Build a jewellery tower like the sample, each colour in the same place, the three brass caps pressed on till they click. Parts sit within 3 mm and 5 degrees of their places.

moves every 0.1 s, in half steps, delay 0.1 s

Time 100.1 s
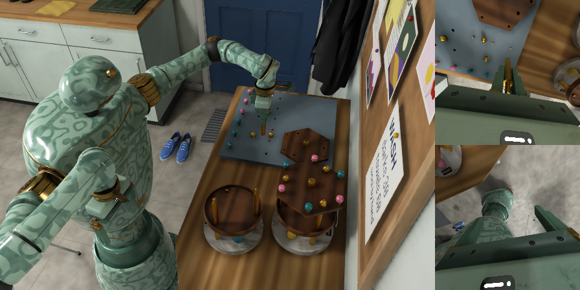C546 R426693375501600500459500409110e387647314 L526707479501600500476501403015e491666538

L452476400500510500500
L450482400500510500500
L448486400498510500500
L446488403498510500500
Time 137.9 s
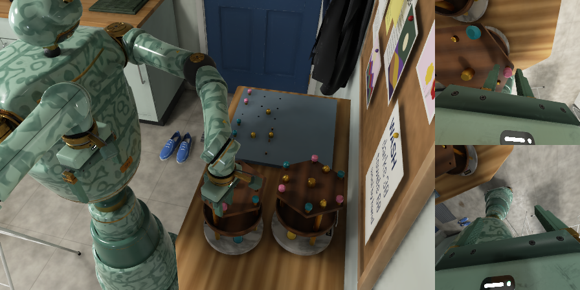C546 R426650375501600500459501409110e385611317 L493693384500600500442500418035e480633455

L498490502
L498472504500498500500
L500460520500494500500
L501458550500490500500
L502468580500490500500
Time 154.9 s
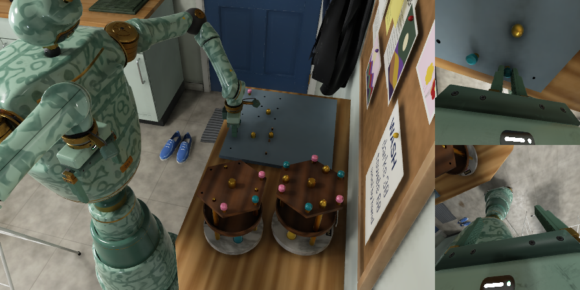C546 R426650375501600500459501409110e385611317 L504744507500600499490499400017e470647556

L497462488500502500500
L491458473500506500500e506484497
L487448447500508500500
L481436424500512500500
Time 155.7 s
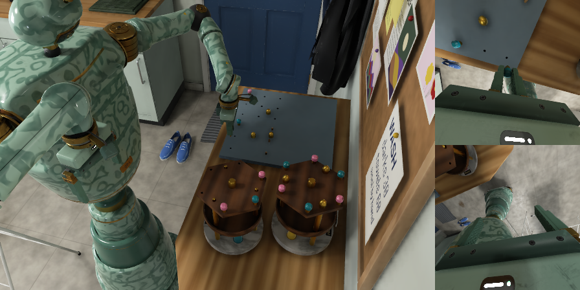C546 R426649375501600500459500409110e385611317 L498722485500600499479500402017e478641548

L475436406500514500500
L475434406500512500500e547470425
L475434408500512500500e543464424
L475434408500514500500e538462418
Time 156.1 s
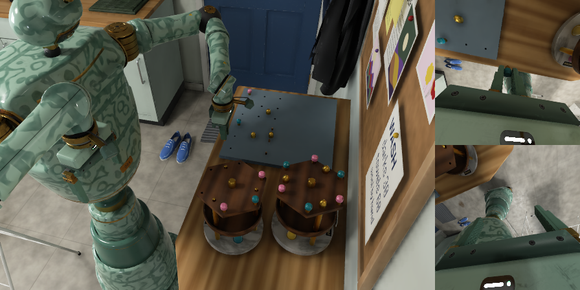C546 R426650375501600500459500409110e385611317 L493708466501600500469500405017e487635534

L473434408498514502500e532460413
L473434408498512502500
L475434406498512500500
L475440406500514500500
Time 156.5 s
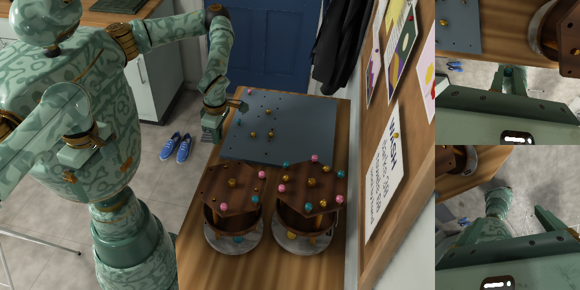C546 R426649375501600500459500409110e385611317 L487694446500600500461500408017e493626515

L476458398500514500500
L478476392500514500500
L479490387498512500500
L479498389498512500500
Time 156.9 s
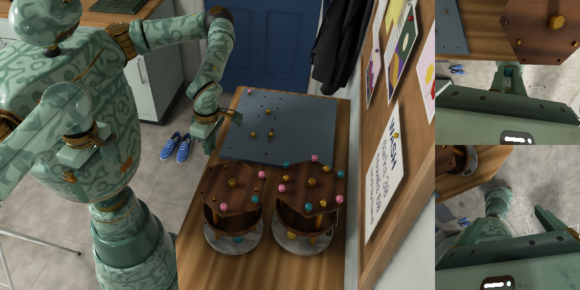C546 R426650375501600500459500409110e385611317 L483686425500600501451501413017e493622492

L480504393498512500500
L483506403498512500500e479524410
L487510427498510500500e482522433
L492512455498508498500e486516455
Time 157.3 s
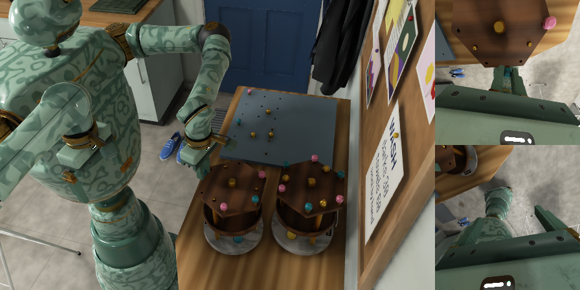C546 R426649375501600500459500409110e385611317 L479687403500600501444501417017e489625472

L498508478
L499502494498502500500
hold
hold
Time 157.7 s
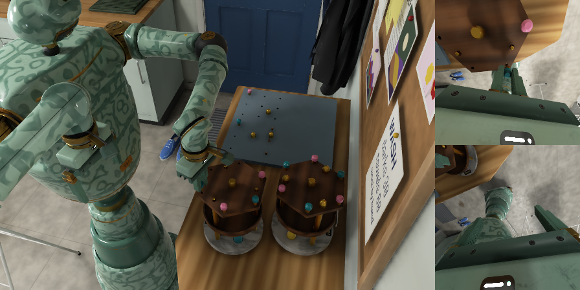C546 R426650375501600500459500409110e385610317 L478688399500600500442500419017e488626470

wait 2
L500498502
hold
L500500502
L500500502
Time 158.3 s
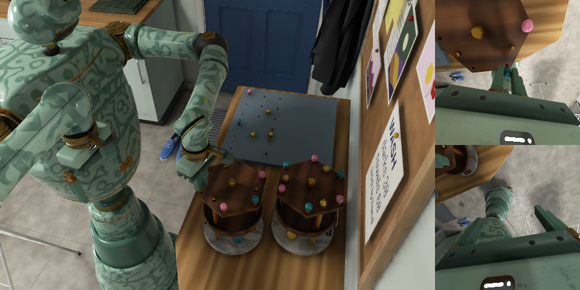C546 R426650375501600500459501409110e385610317 L478688399500600500442500419017e488626470

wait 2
L498506502
L498512502500500498500
L500516502
L500516502
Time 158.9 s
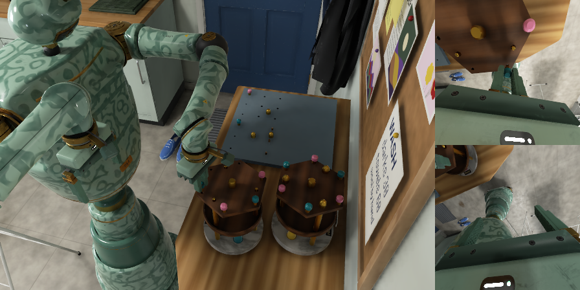C546 R426650375501600500459501409110e385610317 L478690399501600500442500419017e488626470

L498514500
L498512500
L500508500
hold
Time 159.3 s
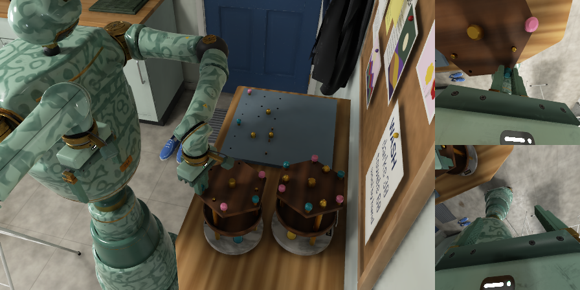C546 R426650375501600500459501409110e385610317 L478693399501600500442500419017e488629470

hold
hold
L498500502500500500518
hold
hold
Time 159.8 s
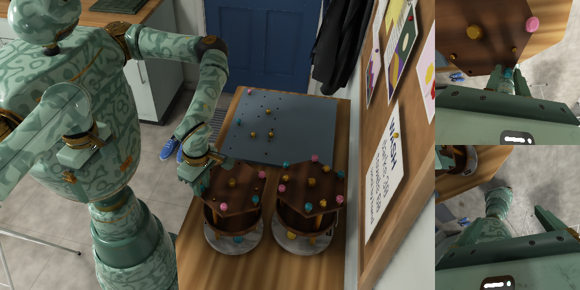C546 R426650375501600500459501409110e385610317 L478693399501600500442500419035e489629470

L500498500
L500488500500498500500
L500470502500496500500
L504460520500494500500
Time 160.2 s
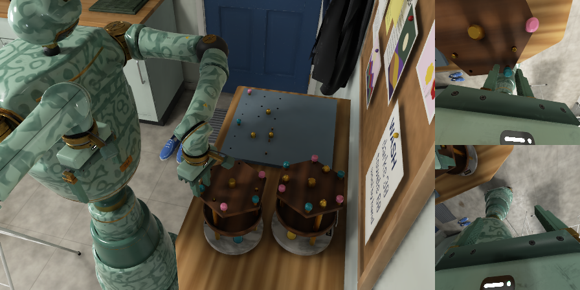C546 R426650375501600500459501409110e385610317 L478691400501600500443500418035e488627471

L509464549500492500500
L515476577500490500500
L522492598500490500500
L524506608500488500500
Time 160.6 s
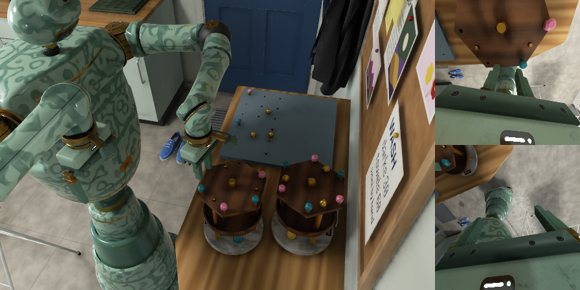C546 R426650375501600500459501409110e385611317 L481686414501600499448500414035e492622485

L525516610502488502500
L524524608502490502500
L524532606502490500500e500528602
L524538606502488500500
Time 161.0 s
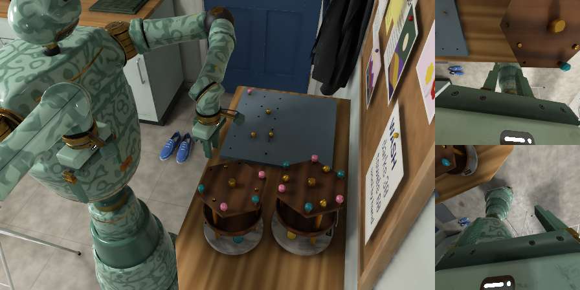C546 R426650375501600500459501409110e385611317 L486689433501600499455500411035e494623502

L524542604500488500500
L524544602500490500500
L522548602502490500500
L524548600502488500500
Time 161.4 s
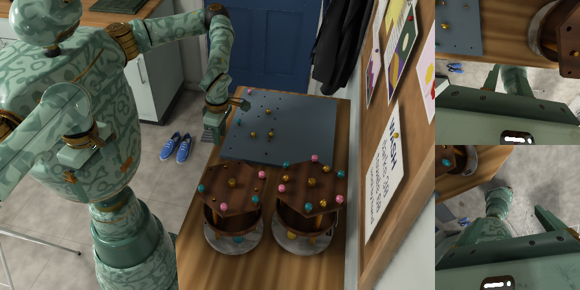C546 R426649375501600500459501409110e385611317 L492700458501600499463500407035e489632529

L524548598502488500500
L524550598502490500500
L524550598500490500500
L524552598500488500500
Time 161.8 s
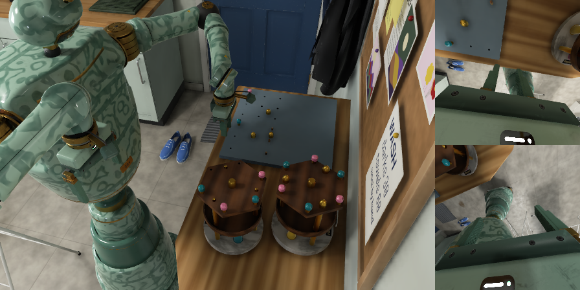C546 R426650375501600500459501409110e385611317 L497710478500600499470499405035e480637546

L523552596502488500500
L523552594502490500500
L523552594500490500500
L523554596500488500500
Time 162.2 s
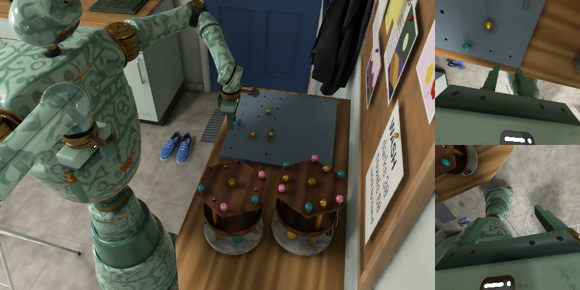C546 R426650375501600500459501409110e385611317 L502722498500600499478499402035e470640557

L523554596500488500500e466500527
L523552590500490500500e474498521
L520552584500490498500e481502514
L517546569502490498500e489502509
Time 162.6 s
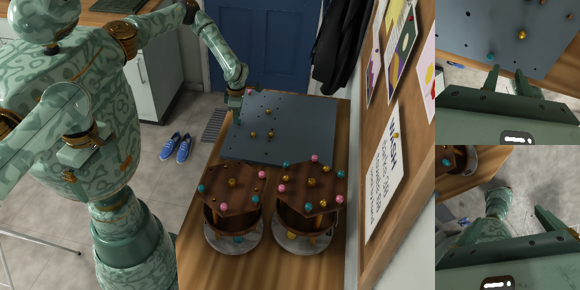C546 R426650375501600500459501409110e385610317 L507733517500600499486499401035e464640562

L513532549502492500500e496504502
L507518527500496500500
L501508510500498500500
hold
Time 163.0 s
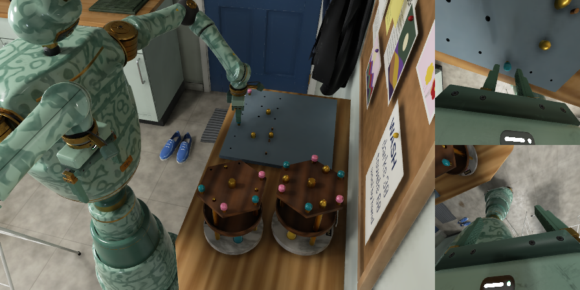C546 R426649375501600500459501409110e385610317 L508738524500600499490499401035e463641562

hold
hold
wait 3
L500498498
hold
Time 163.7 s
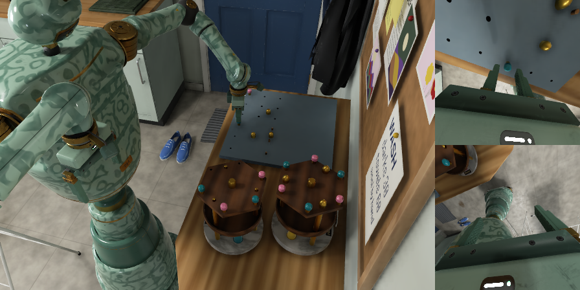C546 R426650375501600500459501409110e385610317 L508738524500600500490500400035e463641562

hold
L498500500
hold
L498506500
L498512502
L498520502
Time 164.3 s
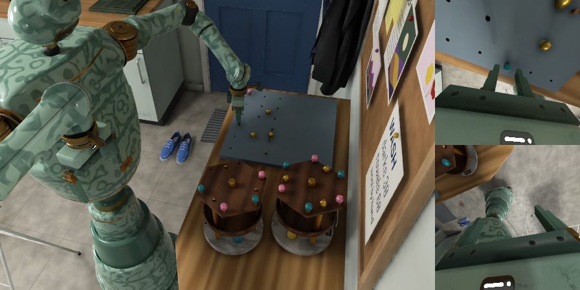C546 R426649375501600500459501409110e385610317 L508739524500600500490500400035e464642562

L500524500
L500524500
L500518500
L498510500
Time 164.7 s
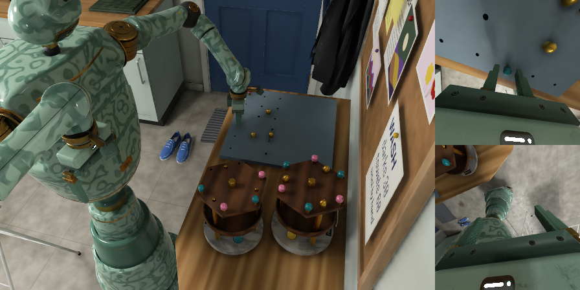C546 R426650375501600500459501409110e385610317 L508744524500600500490500400035e466643560

hold
hold
L500498500500500498466
hold
